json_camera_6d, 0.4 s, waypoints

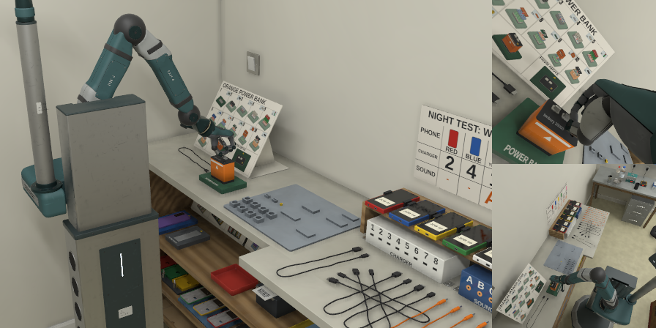R -70 -30 2311, 18 89 43, 83 -37 42, 0, tips 17 41 105, 19 52 106, 7 43 67. Base. Camera 960, 0 -93 -38
{"arm": {"position": [-0.070, -0.030, 2.311], "rotation": [-0.532, -0.279, 0.799, 0.828, -0.369, 0.422], "gripper": 0.000, "thumb": [0.017, 0.041, 0.105], "index": [0.019, 0.052, 0.106], "middle": [0.007, 0.043, 0.067]}, "base": [0.000, 0.000, 0.000]}

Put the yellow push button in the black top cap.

{"arm": {"position": [-0.071, -0.047, 2.303], "rotation": [-0.536, -0.273, 0.799, 0.825, -0.371, 0.426], "gripper": 0.006, "thumb": [0.017, 0.032, 0.106], "index": [0.018, 0.062, 0.107], "middle": [0.007, 0.043, 0.074]}, "base": [0.001, 0.000, 0.000]}
